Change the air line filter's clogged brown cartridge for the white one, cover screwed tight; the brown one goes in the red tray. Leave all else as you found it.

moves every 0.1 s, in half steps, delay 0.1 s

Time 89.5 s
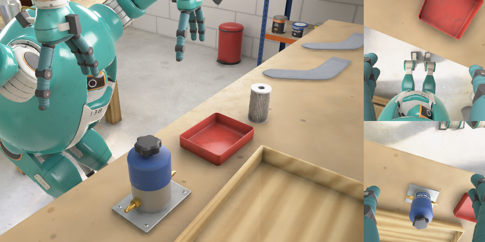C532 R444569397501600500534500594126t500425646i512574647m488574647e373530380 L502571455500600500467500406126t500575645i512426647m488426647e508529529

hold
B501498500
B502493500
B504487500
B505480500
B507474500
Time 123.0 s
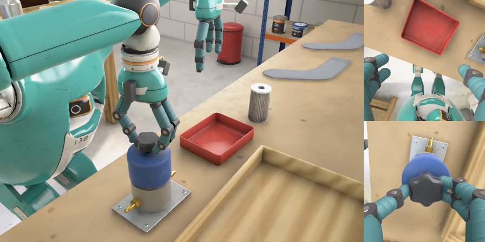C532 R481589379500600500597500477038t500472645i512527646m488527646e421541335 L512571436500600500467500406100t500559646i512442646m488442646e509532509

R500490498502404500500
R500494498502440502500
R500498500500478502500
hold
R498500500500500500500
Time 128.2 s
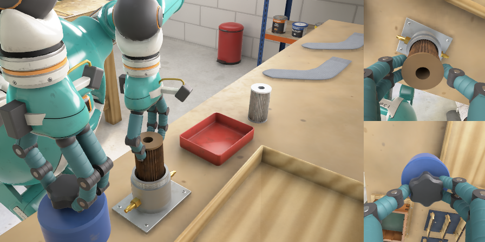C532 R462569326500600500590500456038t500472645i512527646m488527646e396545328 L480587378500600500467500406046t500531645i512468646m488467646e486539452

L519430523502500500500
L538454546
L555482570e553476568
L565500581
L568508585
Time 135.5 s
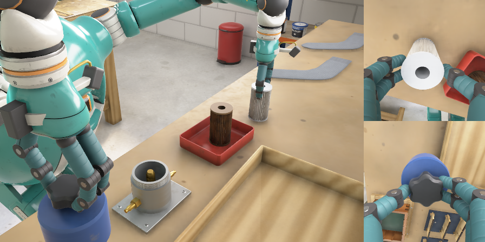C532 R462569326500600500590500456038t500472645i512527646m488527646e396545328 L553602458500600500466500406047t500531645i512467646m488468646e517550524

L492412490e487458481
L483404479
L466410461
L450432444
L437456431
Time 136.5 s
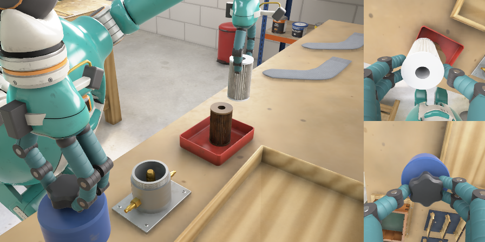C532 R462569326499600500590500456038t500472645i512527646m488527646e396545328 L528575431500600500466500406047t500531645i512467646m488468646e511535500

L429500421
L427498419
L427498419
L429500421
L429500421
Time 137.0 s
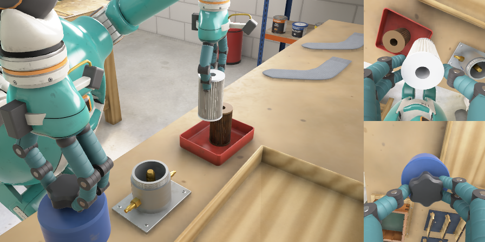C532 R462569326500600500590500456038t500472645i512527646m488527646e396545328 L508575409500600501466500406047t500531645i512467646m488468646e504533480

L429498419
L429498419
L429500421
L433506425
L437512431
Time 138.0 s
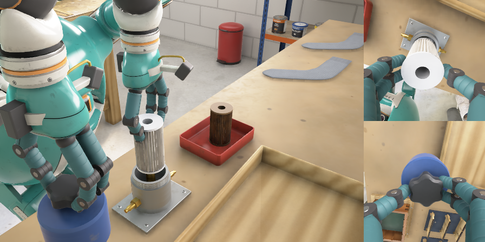C532 R462569326500600500590500456038t500472645i512527646m488527646e396545328 L480582377500600501466500406047t500531645i512467646m488468646e484538451

hold
hold
L500502502
L500504502
L500510500
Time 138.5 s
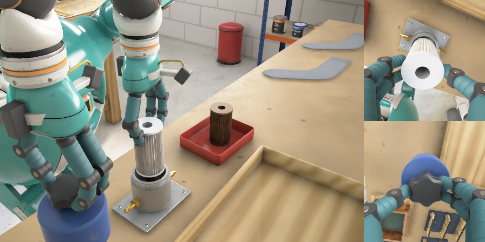C532 R462569326500600500590500456038t500472645i512527646m488527646e396545328 L480583377500600500466500406047t500531645i512467646m488468646e484538451

L500514500
L498520500
L500526500
L500534500
L500540502
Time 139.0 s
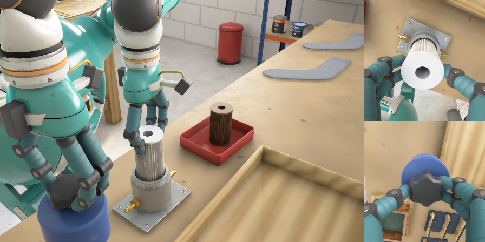C532 R462569326500600500590500456038t500472645i512527646m488527646e396545328 L480590377500600500466500406047t500531645i512467646m488468646e486540452

L500544500
L500544500498500498500
L500538500
L500530502
L500520500
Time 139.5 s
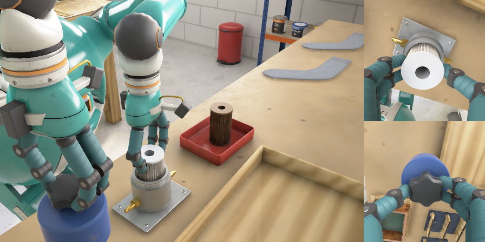C532 R462569326500600500590500456038t500472645i512527646m488527646e396545328 L480600377500600499466500406047t500531645i512467646m488468646e490544452

L500510500
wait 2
Lt500474491i500521495m500521495
Lt500491498i500507499m500507499
Lt500501500i500499500m500499500
Lt500502500i500498500m500498500
Lt500503500i500497500m500497500
Lt500503500i500496500m500496500
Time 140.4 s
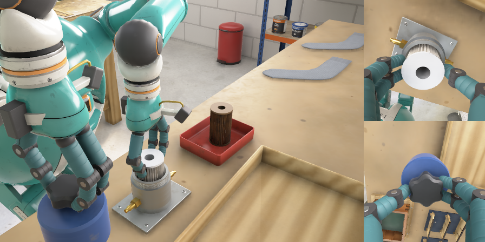C532 R462569326500600500590500456038t500472645i512527646m488527646e396545328 L480602377500600499466500406052t500534645i512465646m488466646e490545452

L500488500t500509500i500492500m500492500
R500498502500498500500 L500472500i500495500m500494500
R502498510500496500500 L500448500
R507498522500492500500 L502428504i500499500
R514496537500482500500 L511414524
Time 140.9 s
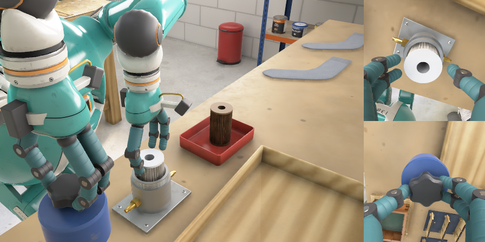C532 R463569328500600500591500458038t500472645i512527646m488527646e396544328 L480594377500600499466500406067t500543645i512459646m488459646e488541453

R520496553500474498500 L524414545t500500501
R527498569500470498500 L537438571
R529498579502466500500 L548466588
R529498581502464500500 L554484598e556478594
R532498583500462500500 L554490600
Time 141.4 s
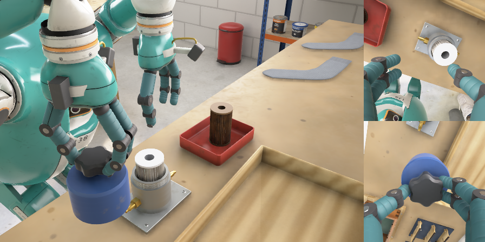C532 R469569345500600500599500483038t500472645i512527646m488527646e402538332 L489577394501600499466499406067t500543646i512458646m488459646e498532471

R530498583500462500500 L552492598
R529498581502464498500 L552492598
R529498581502466498500e539478524 L554492598
R529500581502466500500 L552492596
R527510575500466500500 L548494588
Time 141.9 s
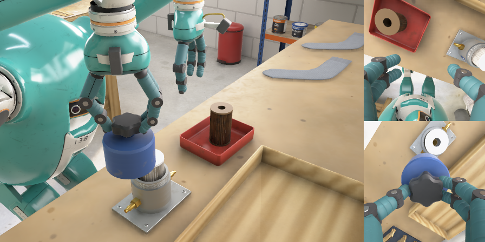C532 R477569367500600500599500517038t500472645i512527646m488527646e412531339 L504575421501600499466499406067t500543646i512458646m488459646e508532498

R523520563500468498500 L541496576e509502570
R514538539502480498500 L528496553502500500500
R505550514 L517496531
R500554500 L509498514
R500550498500500500500
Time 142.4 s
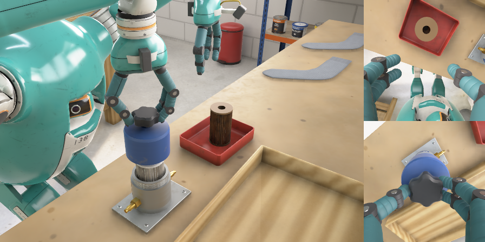C532 R481578378501600500594499535038t500472645i512527646m488527646e416531341 L512574436500600499466500406067t500543646i512458646m488459646e510533510

R498544500t500532488m500472488
R498534500
R500524500
R500516500
R500508500
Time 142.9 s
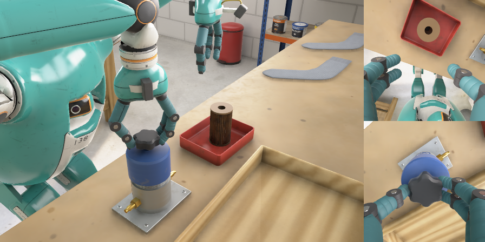C532 R481589378501600500593499536038t500471646i512526646m488526645e417533339 L512574436500600500466500406067t500543646i512458646m488459646e510532510

R498504500
hold
hold
R498504500500516500500
R498504500500534500500
R498504502500552500500
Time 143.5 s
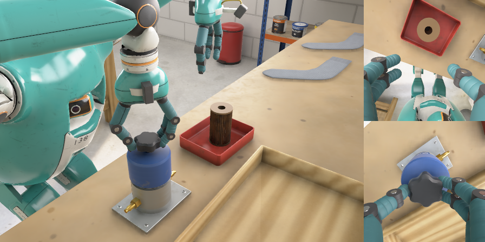C532 R481589378501600500596499528038t500471646i512526646m488526645e416533339 L512574436501600500466500406067t500543646i512458646m488459646e510532510

R498504502500568500500e500498502
R498504502500586500500
R498504502498600500500
R498504502498608500500
R500504502498612500500
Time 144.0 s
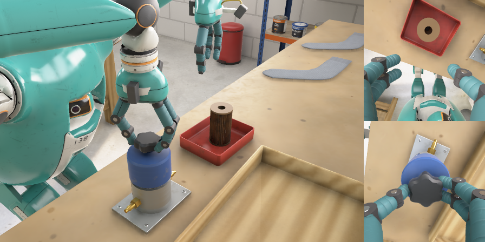C532 R481589379501600499590499455038t500472646i512526646m488526645e416530342 L512574436500600500466500406067t500543646i512458646m488459646e510533510

R500504502500614502500
R500504502500614500500e501486514
R500504502498614500500e504496506
R500504502498614502500
R500504500498614502500e506500502
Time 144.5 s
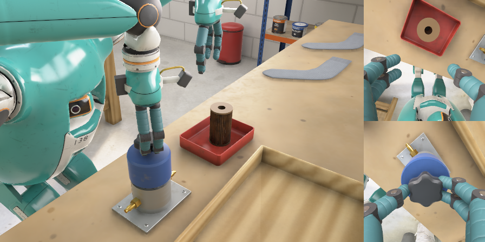C532 R482589379500600499506499400037t500472646i512526646m488526645e416527345 L512574436501600500466500406067t500543646i512458646m488459646e510532510

R500504500498614500500e504504498
R500504500498614500500e504506496
R500504500498614502500
R500504500498614502500e504502500
R500504500498614502500
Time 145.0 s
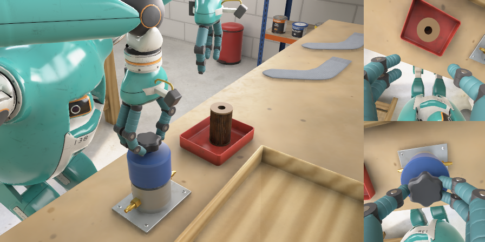C532 R482589379499600500416499445038t500471646i512526646m488526645e416527344 L512574436501600500466500406067t500543646i512458646m488459646e510533510

R500504498500614502500e502502498
R498504498500614502500e502502498
R498504498500616502500e500500500
R498504498498616504500t500533486m500474489e500500502
R498504500500614504500
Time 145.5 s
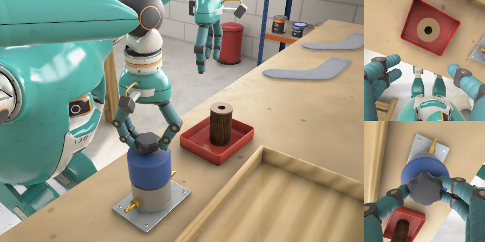C532 R482589378500600501411499546038t500471646i512526646m488526645e416527344 L512574436501600500466500406067t500543646i512458646m488459646e510533510

R498504500500614502500e498502498
R496504500500614502500
R496504500500614502500e494492504
R496504500500616502500e498498500
R496504500500614502500
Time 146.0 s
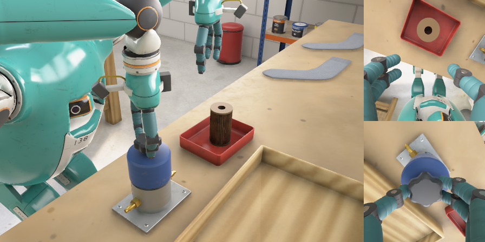C532 R482589378501600501496499600037t500472645i512526646m488526645e414526344 L512574436501600500466500406067t500543646i512458646m488459646e510532510

R496504502500610502500e494490508
R498504502500598500500
R498504502502560500500
hold
hold
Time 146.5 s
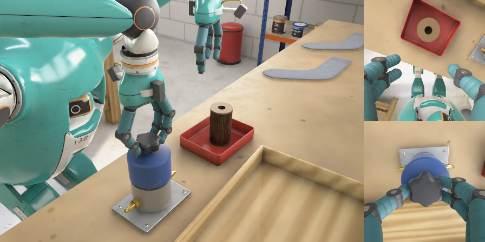C532 R481589378501600501566499575037t500472645i512526646m488526645e413524346 L512574436501600500466500406067t500543646i512458646m488459646e510532510

R498502500500502500500
hold
hold
R500504502t500525491i500481494m500479493
R500502502500498500500t500509498i500493498m500493498
R500502502500498502500t500499500i500501500m500501500
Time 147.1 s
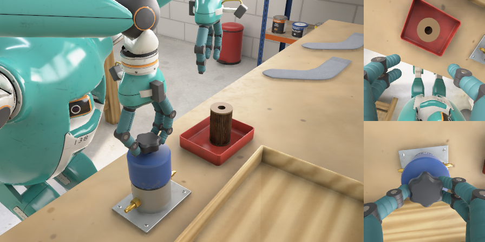C532 R481589378501600501568499574038t500471645i512526646m488526645e413523347 L512574436501600500466500406067t500543646i512458646m488459646e510532510

R500502502500492502500t500498500i500502500m500502500
R500502502500458500500t500497500i500503500m500503500
R500500502500420500500t500497500i500504500m500504500
R500498500500394500500t500493500i500508501m500509501e509520484
R500498500500384500500t500494500i500507500m500509501
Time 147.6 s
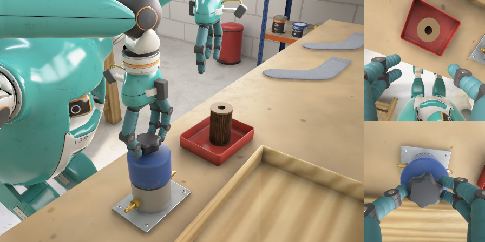C532 R481589378500600500542500591046t500467646i512530646m488530646e414524346 L512574436501600500466500406067t500543646i512458646m488459646e510532510

R502498498502382500500t500496500i500505500m500505501
R502498500502382500500
R502500500502380498500e507520484
R500500500500378498500
R500500500500380500500
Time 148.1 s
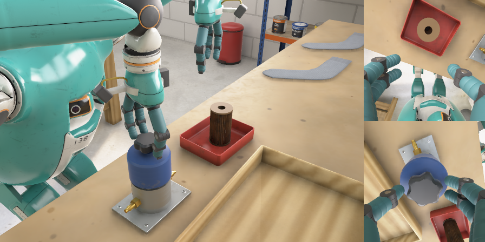C532 R482589378500600501429500571058t500462646i512536646m488537647e416530341 L512574436501600500466500406067t500543646i512458646m488459646e510532510

R500500502500382500500e508516490
R500500502502380500500
R500502500502380500500
R500500500502382500500
R500500502500380500500e506516490
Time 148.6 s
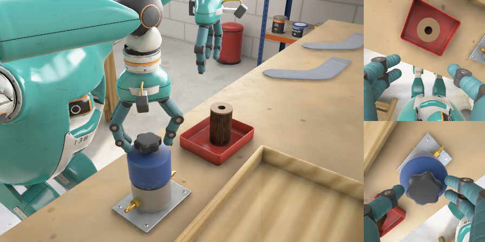C532 R482589379500600500405500467058t500462646i512536646m488537647e418534339 L512574436501600500466500406067t500543646i512458646m488459646e510532510

R500500502500380498500
R500500500502380500500
R500500500502380500500
R498500500502382500500e506514492
R498500500500380500500
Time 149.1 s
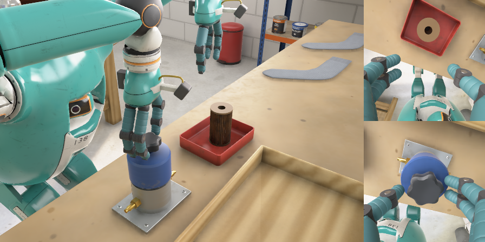C532 R482589379500600500488500401058t500462646i512536646m488537647e420537337 L512574436501600500466500406067t500543646i512458646m488459646e510532510

R500500500500380500500
R500500500502380500500e504512494
R498500498502382500500
R498500498502388500500
R500500500502404500500t500504500i500496500m500496500e504510496
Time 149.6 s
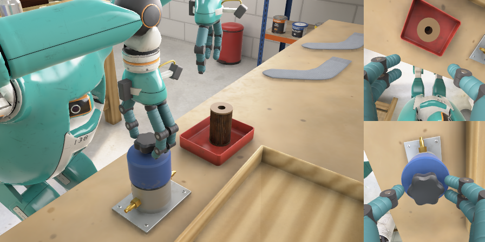C532 R481589379500600500584500445058t500462646i512536646m488537647e420540336 L512574436501600500466500406067t500543646i512458646m488459646e510532510

R500500500500442500500t500512500i500488500m500488500
Rt500512500m500488500
R500500500t500511500i500489500m500488500
R500500500500500500500t500508498i500495499m500495499
Rt500521492i500485495m500486495
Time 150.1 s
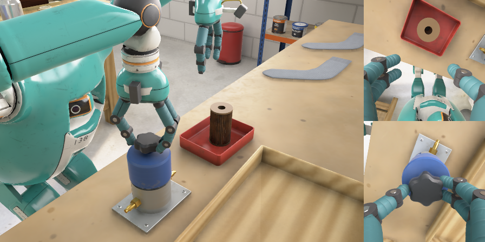C532 R481589379500600500598500478040t500470646i512528647m488528647e421541335 L512574436501600500466500406067t500543646i512458646m488459646e510532510

R500502500500506500500t500533485i500476491m500477491
R500500500500542500500t500533485i500476491m500476491
R500500502500580500500t500534485i500473491m500474491
R500500502500602500500e498494504
R502500502498608500500
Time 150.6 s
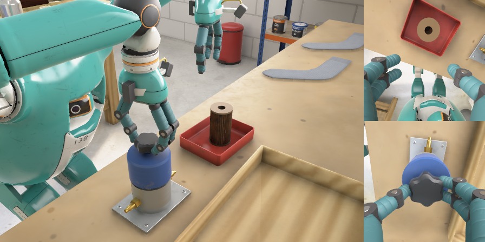C532 R481589379500600500575500434038t500473645i512527646m488527646e420540336 L512574436501600500466500406067t500543646i512458646m488459646e510533510

R502500502498610500500
R502500500500610500500e496490504
R502500500500610500500
R502500500500610502500
R502500500498608502500e498490506
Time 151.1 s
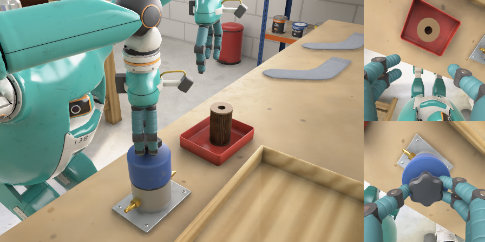C532 R482589379500600500493500400038t500473645i512527646m488527646e420537337 L512574436501600500466500406067t500543646i512458646m488459646e510532510

R500500498498610500500
R500500498498610500500
R500500498498610500500e496492504
R500500498500610502500
R498500498500610502500
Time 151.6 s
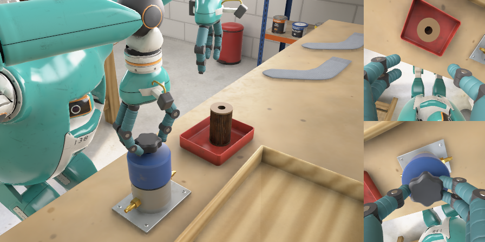C532 R482589379500600501407500463038t500473645i512527646m488527646e419534339 L512574436500600500466500406067t500543646i512458646m488459646e510532510

R498500498498610502500
R498500498498610502500e496490506
R498500498498610502500
R496500498498610500500
R496500500498608500500e492488508
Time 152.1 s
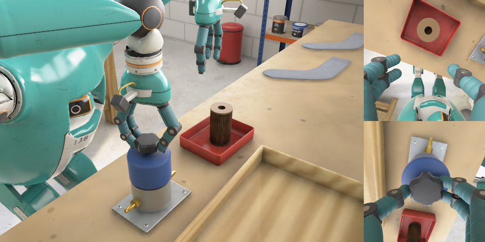C532 R482589378500600500420500560038t500473645i512527646m488527646e417530341 L512574436500600500466500406067t500543646i512458646m488459646e510532510

R496500500500610502500
R496500500500610502500
R496500502500610500500e492486510
R496500502500608500500
R496500502500610500500
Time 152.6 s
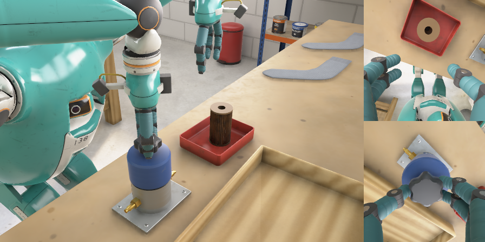C532 R482590378500600500510500600038t500473645i512527646m488527646e415527344 L512574436500600500466500406067t500543646i512458646m488459646e510533510

R496500502500606502500e495484514
R498500502500596502500
R498500502500560500500
hold
hold
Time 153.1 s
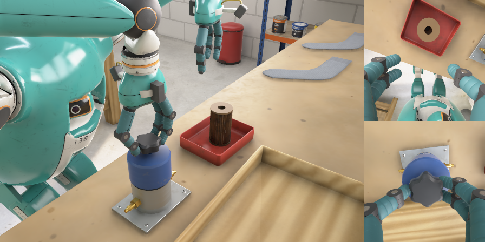C532 R481590378500600500569500572038t500473645i512527646m488527646e413523347 L512574436501600500466500406067t500543646i512458646m488459646e510533510

R500498502500500500500
hold
Rt500526490i500479493m500480494
Rt500509498i500493499m500493499
R502500504500498500500t500499500i500501500m500501500
Rt500498500i500502500m500502500
R500500502500492500500t500498500i500503500m500503500
R500500500500456500500t500498500i500504500m500504500
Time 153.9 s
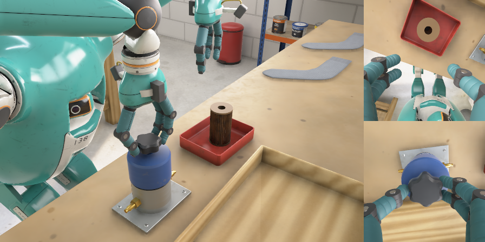C532 R481589378500600500568500573043t500469646i512529647m488529647e414523347 L512574436501600500466500406067t500543646i512458646m488459646e510533510

R502500500500418500500t500493500i500508500m500508500e507518484
R502500500502396500500t500492500
R500500498502384500500t500495500
R500500498500380500500m500502500
R500500500500382500500e509520484
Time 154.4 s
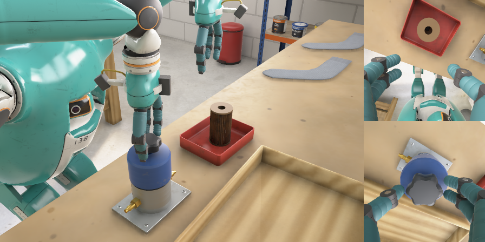C532 R481589378500600500490500599058t500462646i512536647m488537647e415528344 L512574436501600500466500406067t500543646i512458646m488459646e510533510

R502500502502382500500
R502500500502380500500
R502500500502380498500
R500500500502380498500e505516488
R500500502500378500500
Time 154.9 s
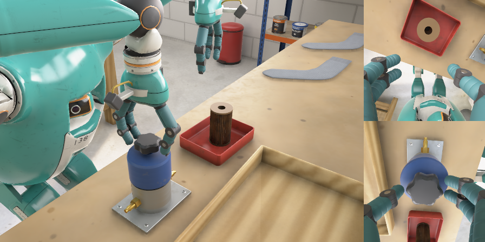C532 R482589378500600501406500535058t500462646i512537647m488537647e417532340 L512574436501600500466500406067t500543646i512458646m488459646e510532510

R500500502500380500500
R500500502500380500500e506516492
R498500500502380500500
R500500500502380500500
R500500500502380500500
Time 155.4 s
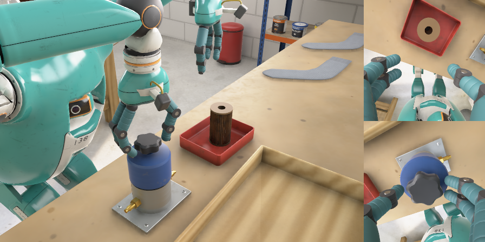C532 R482589379499600500428500431058t500462646i512537647m488537647e419535338 L512574436500600500466500406067t500543646i512458646m488459646e510533510

R498500500502380500500e506516490
R498500500502380500500
R500502500502380498500
R500500500502380498500
R500500500500380500500e506514494
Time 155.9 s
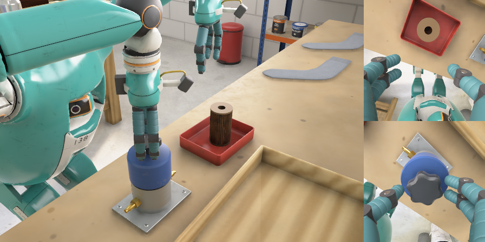C532 R481590379500600501531501405058t500462646i512537647m488537647e420538337 L512574436501600500466500406067t500543646i512458646m488459646e510532510

R500500500500382500500
R500500498502388500500
R498500498502402500500t500504500i500496500m500496500
R498500500500442500500t500512500i500488500m500488500
R500500500500480500500t500512500i500488500m500488500
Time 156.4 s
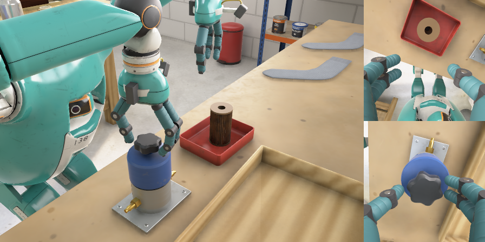C532 R481590378500600500596501474055t500464646i512535647m488535647e421540336 L512574436501600500466500406067t500543646i512458646m488459646e510533510

Ri500492500m500492500
R500500500500500500500t500509497i500494498m500494498
Rt500522492i500485495m500485495
R500500500500506500500t500533485i500475491m500476491
R500500502500542500500e500502498
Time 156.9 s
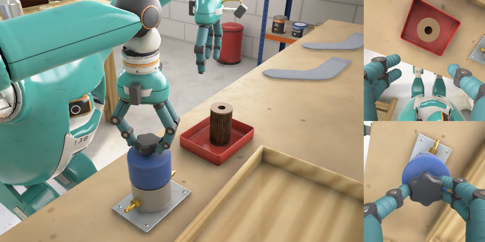C532 R481590379499600500597501476038t500472645i512527646m488527646e421540336 L512574436501600500466500406067t500543646i512458646m488459646e510533510

R500498502500582500500t500534485i500473491m500474491
R500498502498602500500
R502498502498606500500t500533486e498492504
R502498502500610500500
R502498500500610500500
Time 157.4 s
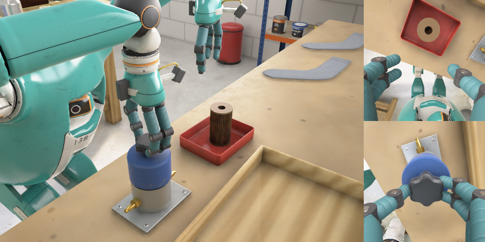C532 R481590379500600500542500409038t500472645i512527646m488527646e420539336 L512574436501600500466500406067t500543646i512458646m488459646e510532510

R502498500498610502500
R502498500498610502500e500492506
R502498498500608500500
R502498498500608500500
R500498498498610500500
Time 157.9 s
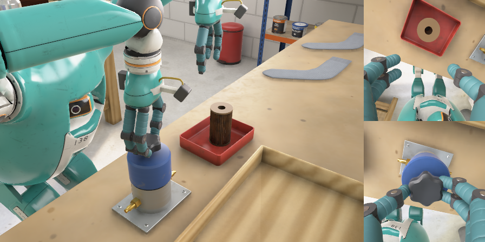C532 R482590379500600501445500416038t500472645i512527646m488527646e419536338 L512574436500600500466500406067t500543646i512458646m488459646e510533510

R500498498498610500500e496490506
R500498498498610502500
R500498496498610502500
R498498496498608500500e494490504
R498498498498610500500
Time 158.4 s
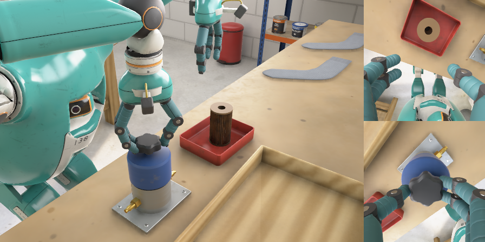C532 R482590379500600500400500503038t500472645i512527646m488527646e418533340 L512574436500600500466500406067t500543646i512458646m488459646e510532510

R498500498500610502500
R496498498500610502500e494488508
R496498498498610502500
R496498498498610502500
R496498500500608500500e492488508
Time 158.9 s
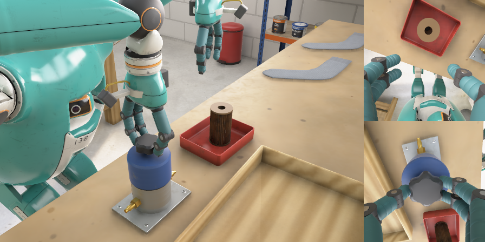C532 R482590378500600500451500587038t500472645i512527646m488527646e416529343 L512574436500600500466500406067t500543646i512458646m488459646e510532510

R494498500500608500500
R496498500500610502500
R496498502498610502500e495484514
R496498502498606500500
R496498502500596500500
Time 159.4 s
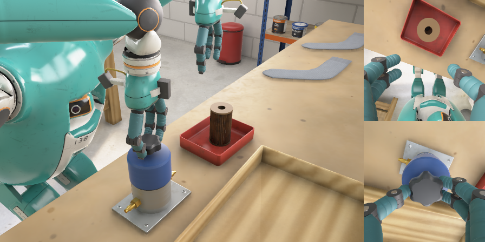C532 R481590378500600500548500588038t500472645i512527646m488527646e414525346 L512574436500600500466500406067t500543646i512458646m488459646e510533510

R496498502500560500500
R498498502
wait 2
R500498504t500517494i500486496m500487496
Rt500499500i500499500m500499500
Rt500499500i500501500m500501500
